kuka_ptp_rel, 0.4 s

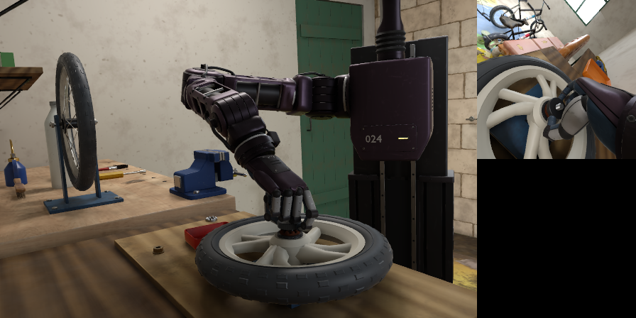R joints 101 46 -111 100 111 -42 -26, 504 -94 93, -1 -1 -100, 36 93 -1, 19, tips 14 18 90, 14 61 91, 6 38 53, -8 35 47, -18 35 43. Torso joints 636. Base. Camera 1036 119 278, -87 -48 -12, -48 88 -6

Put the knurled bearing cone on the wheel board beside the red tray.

PTP_REL {A1 -7.70, A2 -9.49, A3 10.20, A4 -20.75, A5 15.95, A6 -29.26, A7 -47.53}
GRIP(4.3)
SET_thumb({thumb_x -0.5, thumb_y 4.9, thumb_z -0.7})
SET_index({index_x 0.1, index_y -4.8, index_z -1.6})
SET_ring({ring_x 0.1, ring_y 1.1, ring_z 0.0})
